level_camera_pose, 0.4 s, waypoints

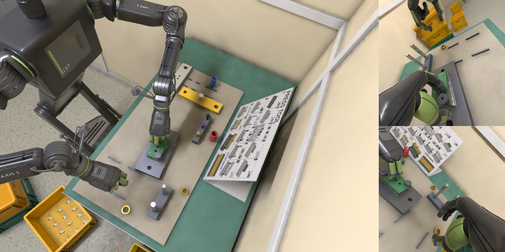R -205 806 210, -1 100 0, 98 1 -21, 37, tips 15 20 125, 24 73 126, 6 72 125, -10 40 66, -21 39 60. L -76 885 418, 0 100 1, 12 -1 99, 37, tips 15 -21 124, 24 -73 125, 6 -73 125, -10 -40 66, -22 -39 59. Base. Camera 972, 6 88 46, 100 -7 0
R449702303499600500598501479037t500500500i500500500m500500500r500500500l500500500 L481721355500600501512499599037t500500500i500500500m500500500r500500500l500500500 B500500500

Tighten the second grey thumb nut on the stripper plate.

Rt500499500i500501500 L481721354500600501451499587037t500501500
